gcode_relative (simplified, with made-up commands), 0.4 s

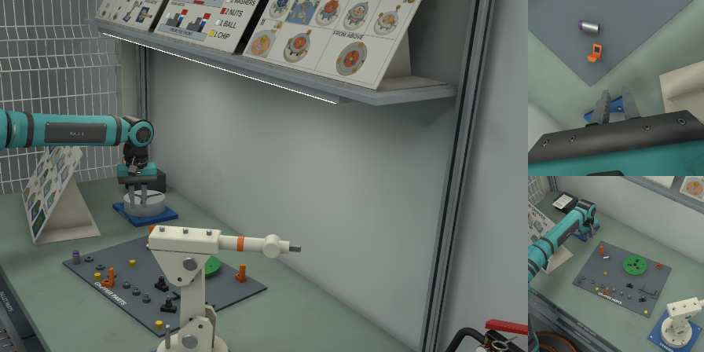R 711 -141 110, 2 0 -100, -80 60 -1, 21. Base. Camera -455 -1405 797, 78 54 -33, 58 -81 4

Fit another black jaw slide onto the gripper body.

G91 G1 X-68.4 Y-86.7 Z-0.6 A0.4 B0.4 C11.9 S21.1
